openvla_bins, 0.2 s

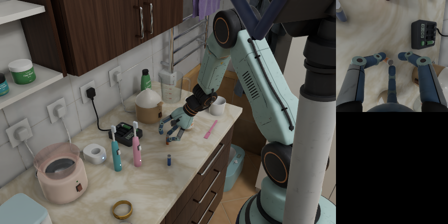R -4 95 1204, -57 65 50, -35 -74 57, 32, tips 0 -24 146, 21 12 146, -21 12 146. Camera 814, 0 -82 -57

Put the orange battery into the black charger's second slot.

128 128 128 128 128 128 56 128 128 129 128 128 129 128 128 129
